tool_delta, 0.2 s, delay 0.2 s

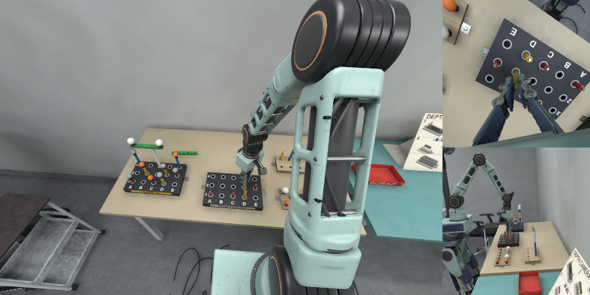R 109 655 404, 0 100 -1, -76 -1 -65, 10. Base. Camera 758, 0 74 67, 100 0 0

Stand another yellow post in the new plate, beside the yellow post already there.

R500500511500500500490 B500500500
